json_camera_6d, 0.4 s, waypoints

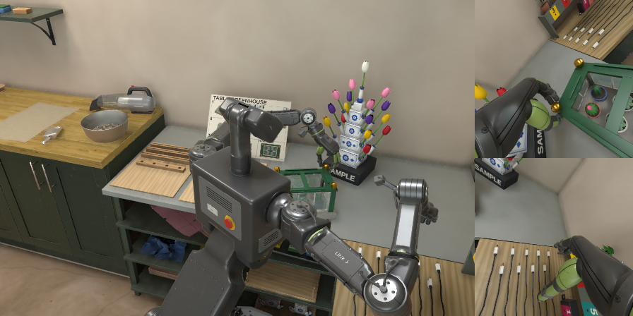R 523 208 1189, 1 85 53, 74 -36 57, 96, tips 15 -12 123, 21 106 124, 4 106 125, -13 107 122, -28 104 102. L 371 32 1639, 1 84 54, -85 -28 45, 28, tips 14 -26 125, 24 -68 125, 6 -68 125, -10 -42 59, -22 -40 54. Base. Camera 1065, -1 -85 -53
{"right": {"position": [0.523, 0.208, 1.189], "rotation": [-0.672, -0.384, 0.633, 0.740, -0.361, 0.567], "gripper": 0.096, "thumb": [0.015, -0.012, 0.123], "index": [0.021, 0.106, 0.124], "middle": [0.004, 0.106, 0.125], "ring": [-0.013, 0.107, 0.122], "little": [-0.028, 0.104, 0.102]}, "left": {"position": [0.371, 0.032, 1.639], "rotation": [-0.525, 0.460, -0.716, -0.851, -0.277, 0.446], "gripper": 0.028, "thumb": [0.014, -0.026, 0.125], "index": [0.024, -0.068, 0.125], "middle": [0.006, -0.068, 0.125], "ring": [-0.010, -0.042, 0.059], "little": [-0.022, -0.040, 0.054]}, "base": [0.000, 0.000, 0.000]}

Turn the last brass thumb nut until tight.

{"right": {"position": [0.524, 0.209, 1.189], "rotation": [-0.672, -0.385, 0.633, 0.741, -0.360, 0.567], "gripper": 0.096, "thumb": [0.015, -0.012, 0.123], "index": [0.021, 0.106, 0.124], "middle": [0.004, 0.106, 0.125], "ring": [-0.013, 0.107, 0.122], "little": [-0.028, 0.104, 0.102]}, "left": {"position": [0.372, 0.033, 1.637], "rotation": [0.150, 0.523, -0.839, -0.989, 0.090, -0.121], "gripper": 0.029, "thumb": [0.014, -0.024, 0.125], "index": [0.024, -0.069, 0.125], "middle": [0.006, -0.068, 0.125], "ring": [-0.011, -0.042, 0.063], "little": [-0.021, -0.039, 0.059]}, "base": [0.000, 0.000, 0.000]}
